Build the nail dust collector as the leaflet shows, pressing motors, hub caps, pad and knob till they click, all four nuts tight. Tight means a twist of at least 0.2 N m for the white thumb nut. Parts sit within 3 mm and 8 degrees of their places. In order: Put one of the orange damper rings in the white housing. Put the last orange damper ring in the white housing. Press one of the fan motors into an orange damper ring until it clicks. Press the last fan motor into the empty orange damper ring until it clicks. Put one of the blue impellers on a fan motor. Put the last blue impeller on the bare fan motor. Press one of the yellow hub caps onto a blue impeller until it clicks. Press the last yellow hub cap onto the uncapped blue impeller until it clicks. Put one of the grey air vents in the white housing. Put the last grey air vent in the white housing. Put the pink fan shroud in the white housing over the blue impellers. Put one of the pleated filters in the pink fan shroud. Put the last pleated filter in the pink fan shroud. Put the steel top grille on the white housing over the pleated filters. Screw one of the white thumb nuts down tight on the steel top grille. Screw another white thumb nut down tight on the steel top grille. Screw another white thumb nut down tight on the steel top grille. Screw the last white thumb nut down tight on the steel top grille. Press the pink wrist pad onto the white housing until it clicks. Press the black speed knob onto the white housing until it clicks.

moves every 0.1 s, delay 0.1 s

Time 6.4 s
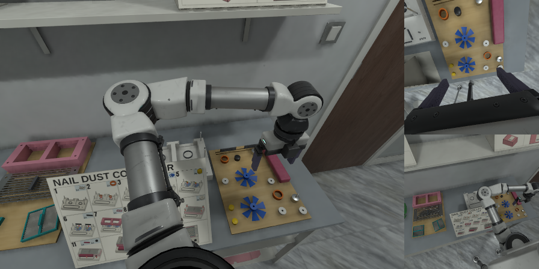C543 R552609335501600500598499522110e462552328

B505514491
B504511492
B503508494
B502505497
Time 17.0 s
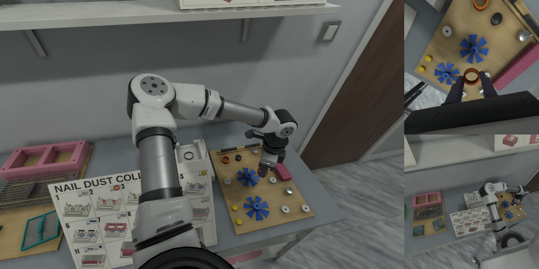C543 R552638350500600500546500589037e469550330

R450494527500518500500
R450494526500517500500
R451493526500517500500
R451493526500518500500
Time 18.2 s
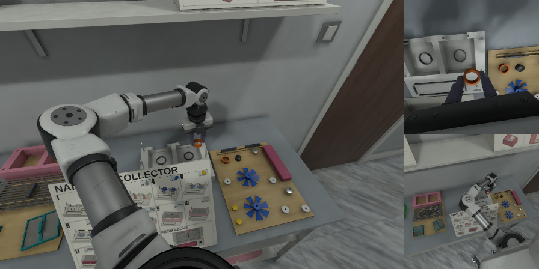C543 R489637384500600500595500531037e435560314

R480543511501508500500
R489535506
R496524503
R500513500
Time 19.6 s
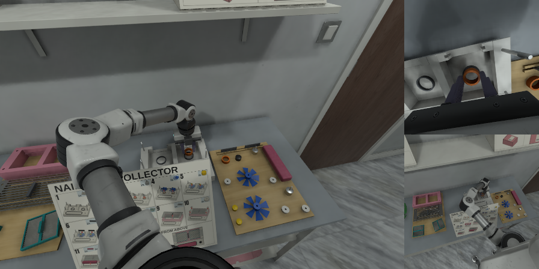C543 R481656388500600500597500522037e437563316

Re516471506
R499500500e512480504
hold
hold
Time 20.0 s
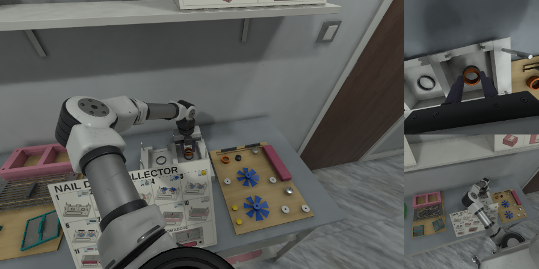C543 R481655388500600500598500522037e442554318

hold
R500501499500500498500
R500501499501500496500
R500502498501500493500
R500503498502500492500
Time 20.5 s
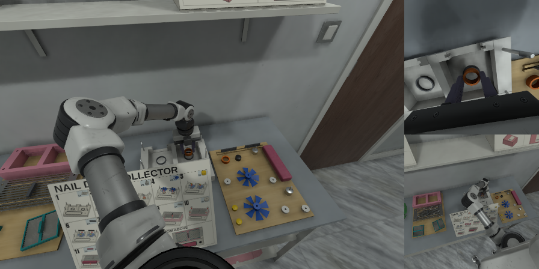C543 R481656387504600501597496522037e439556316

R500503498502500493500
R500502499501500495500
R501503499501500497500
R500505500
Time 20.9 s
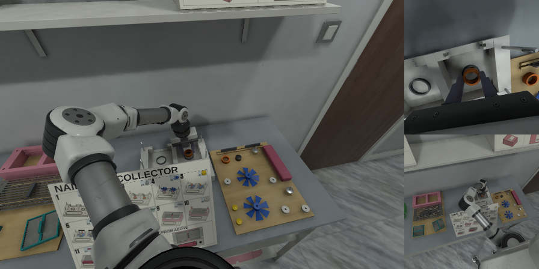C543 R481657387513599503597486522037e435558313

R498504500
R497502500
R498501499499500504500
R499502499498500508500
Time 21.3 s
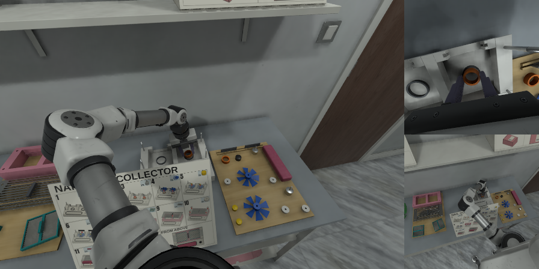C543 R481658386514599504597486522037e435559314

R500503500497500510500
R500503500498500509500
R500502500499500506500
hold
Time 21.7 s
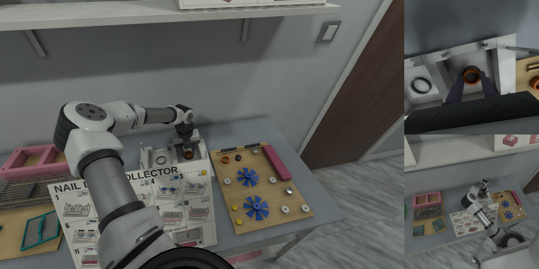C543 R481659386501600501598499522037e441556318

hold
R500502500
R500503500500500500511
R500503500
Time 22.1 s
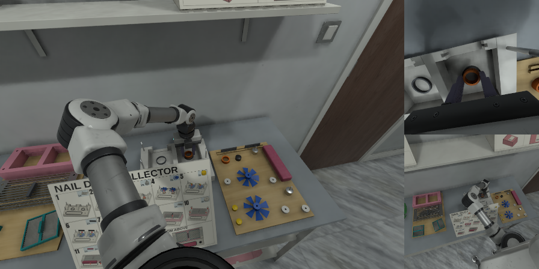C543 R481660386500600500598500522037e441557318

hold
hold
hold
hold
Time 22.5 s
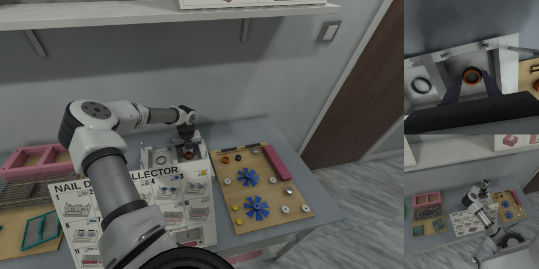C543 R481660386500600500598500522048e441557318

hold
hold
R500490500
R501479500
R506466499
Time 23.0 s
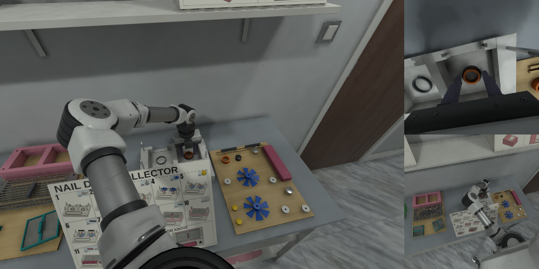C543 R481656386500600501598500522048e441554317

R513459498500500500503e498484493
R527460497e504486498
R539468494499500500500e508494504
R548474493e513498509
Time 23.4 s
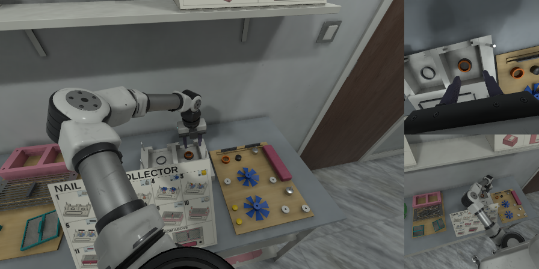C543 R492640385500600501598500522051e443549317

R550479492
R551491492500501500500
R550505492
R543522493
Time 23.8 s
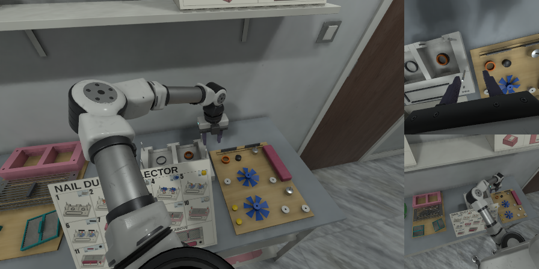C543 R513636382500600500598500521051e451548322

R535532495
R525530497
R517521498
R508510499
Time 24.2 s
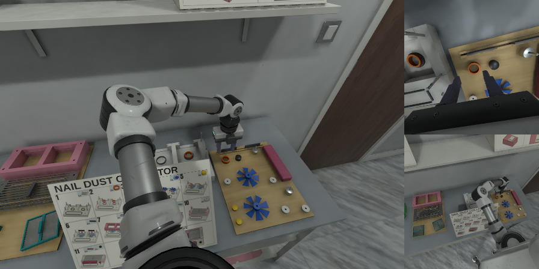C543 R524648380500600500598500521051e459555328

hold
hold
R500500500
hold
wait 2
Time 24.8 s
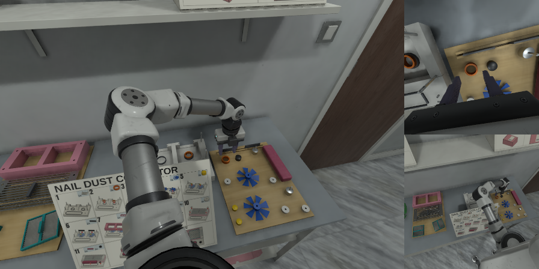C543 R525649380500600500598500521051e459555328

R500507500
R500514500
R500520500
R500521500
R499520500
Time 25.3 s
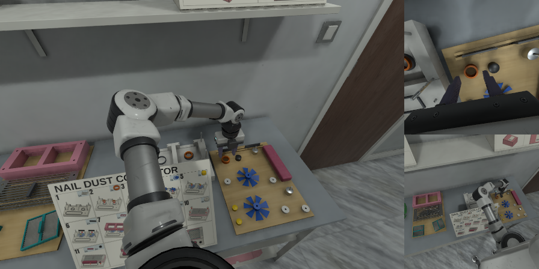C543 R525655380500600500598500521051e460560329

R500516499
R500509500
hold
hold
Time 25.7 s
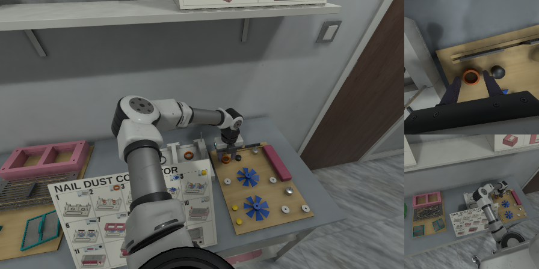C543 R525660380500600500598500521051e460562330

R500500499500500500478
hold
R500500500
hold
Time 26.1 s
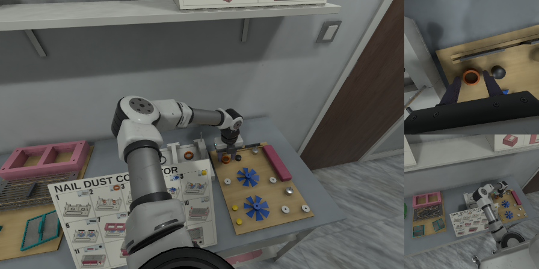C543 R525660380500600500598500521051e460562330

hold
hold
hold
hold
R500489500
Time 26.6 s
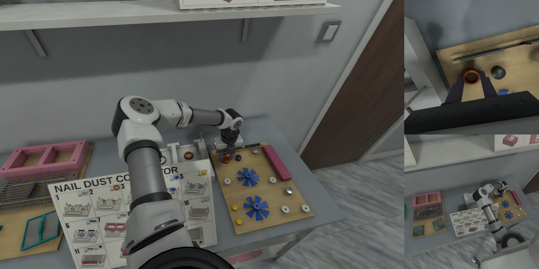C543 R525660380500600500598500521037e460562330

R499477500500500500490
R495463500e495476493
R489456500
R478454501
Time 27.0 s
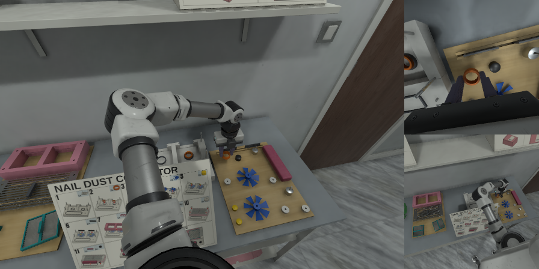C543 R523646380500600501598500521037e457553327

R467458500
R456468500e468488478
R450479500e464500477
R446492500
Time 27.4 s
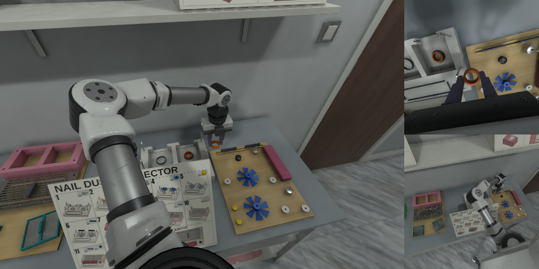C543 R506633380500600500598500521037e445548318

R445500501
R444508500
R445514500
R446518500
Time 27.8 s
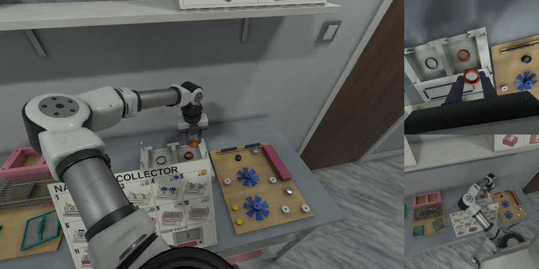C543 R483635380500600500598500521037e433550309

R447519501
R446518501
R447519500
R454524500
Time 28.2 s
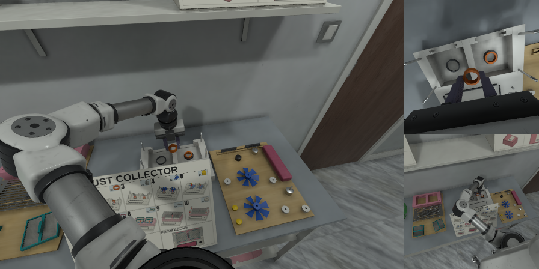C543 R460643380500600500598500521037e425556302

R463529500
R478528500
R492522500
R499513500
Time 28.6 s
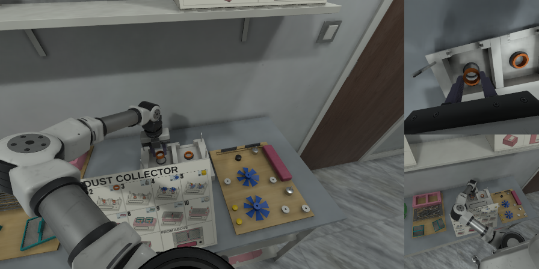C543 R450653380500600500598500521037e422561300

R501506500
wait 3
R500500500
hold
hold
R500501500500500498500
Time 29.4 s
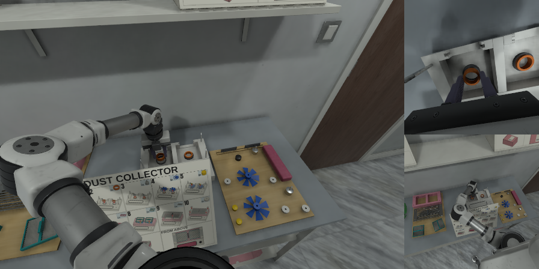C543 R450655380500600500598500521037e422563300

R500502500501500495500
R500503499502500493500
R500503499502500492500
R500503499501500493500
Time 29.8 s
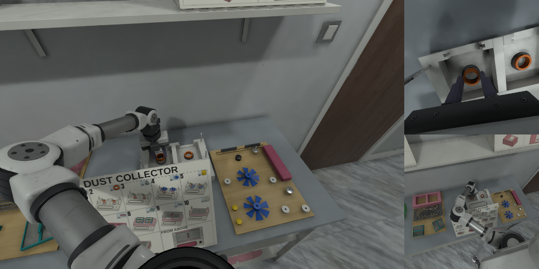C543 R450656380508600502597491521037e419567297

R500503500501500494500
R501504500
R500504500
R499503500
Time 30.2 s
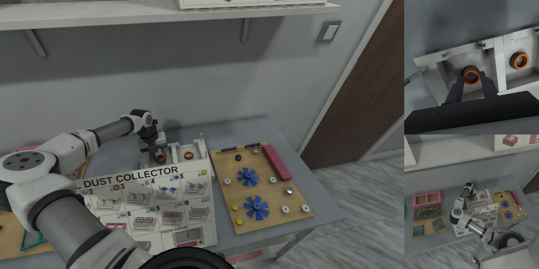C543 R450658379514599503597486521037e418569296

R498502500
R498502500499500504500
R499502500498500508500e508488510
R500502500498500510500
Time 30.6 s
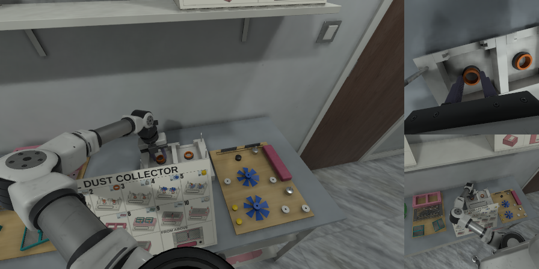C543 R450659379508600502597491521037e420568298

R501502500498500509500
R501502500
hold
R500501500500500500500
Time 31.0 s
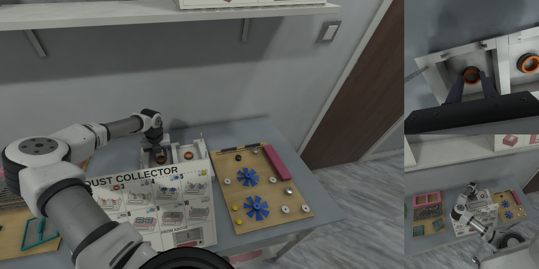C543 R450659379500600500598500521037e422565301

hold
hold
R500502500
R501503500500500500512
hold
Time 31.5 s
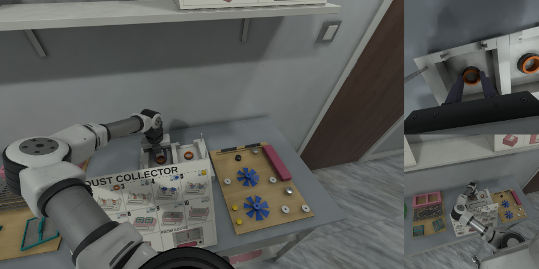C543 R450660380500600500598500521037e422566301

hold
hold
hold
hold
R500490500
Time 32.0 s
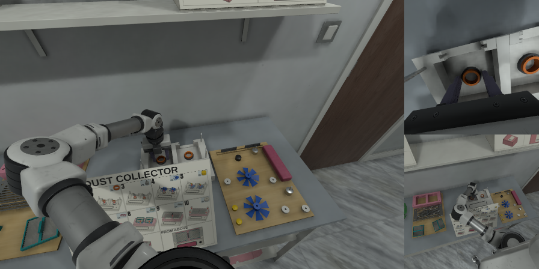C543 R450660380500600500598500521049e422566301

R501479500
R507467501
R517463501500500500470
R533469504
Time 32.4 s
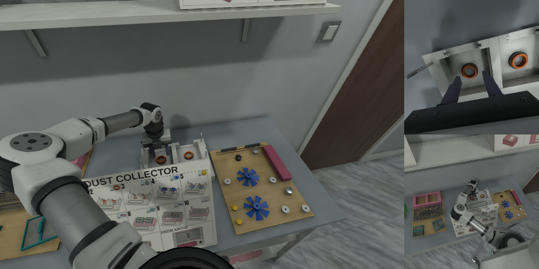C543 R453648380500600500598500521049e423559300

R547480505
R554487506
R555489506
R554488506
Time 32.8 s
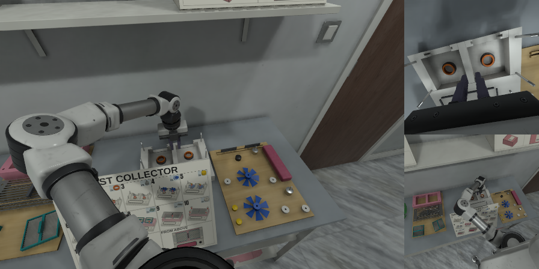C543 R474641382500600500598500521019e430555308

R554487506
R554488506e529492523
R555489506
R555491506
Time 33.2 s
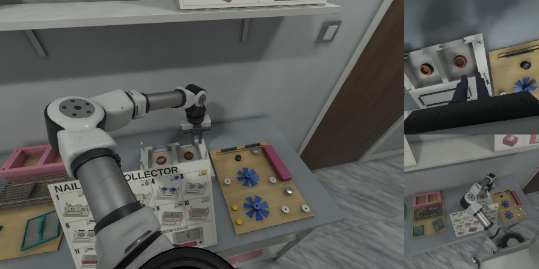C543 R497637385500600500598500521019e442552318

R555496505500500500500
R555502506
R554508506
R554511506
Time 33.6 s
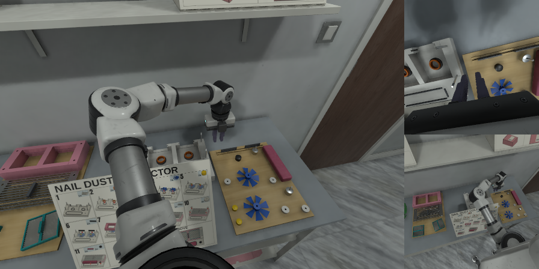C543 R520637387500600500598500521019e457555327

R554512506
R554512506
R554512506
R553511506
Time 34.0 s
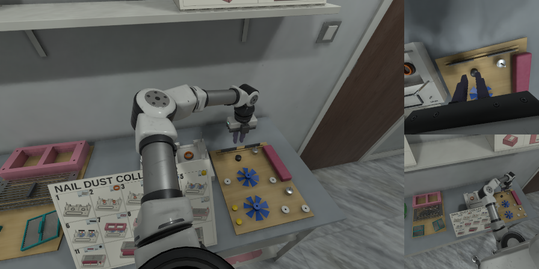C543 R540641390500600500598500521019e470559333

R549510506
R538508504
R526505503
R513502502
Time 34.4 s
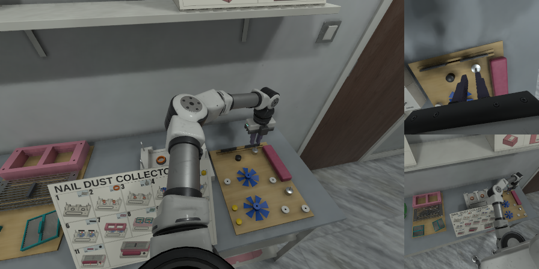C543 R559645392500600500598500521019e490566337

hold
R501500500
hold
hold
R500507498
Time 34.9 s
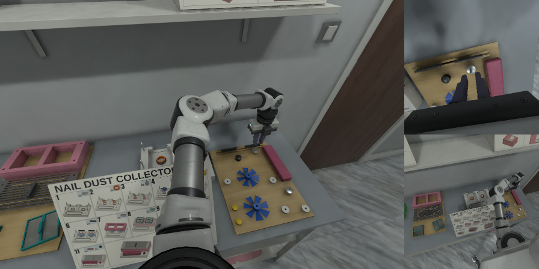C543 R560646392500600500598500521019e491566337

R500514497
R500519498
R500519500
R500518500
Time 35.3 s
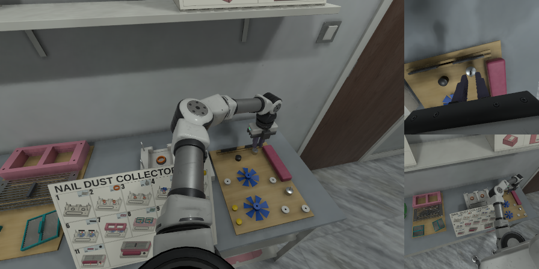C543 R560652391500600500598500521019e491570338

R500515500
R500509500
R500503500
hold
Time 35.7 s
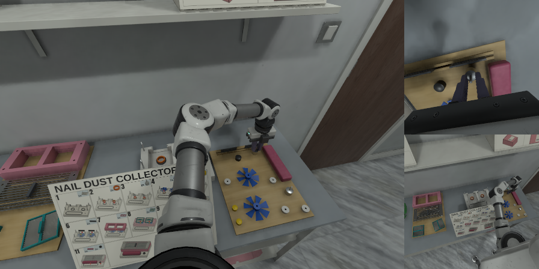C543 R560656391500600500598500521019e492572338

R500500500500500500482
hold
hold
hold
hold
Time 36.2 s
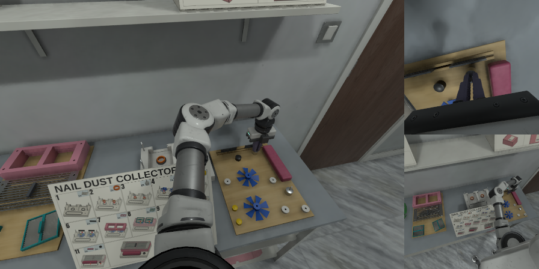C543 R560656391500600500598500521005e492572338

hold
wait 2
R500491500e502490500
R499480500e500485500
R494467500
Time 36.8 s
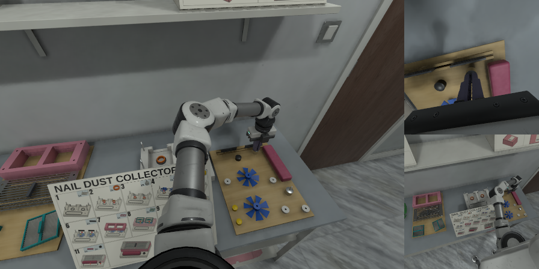C543 R560652391500600500598500521005e492568337

R486463499
R470474498
R455489497
R447499497
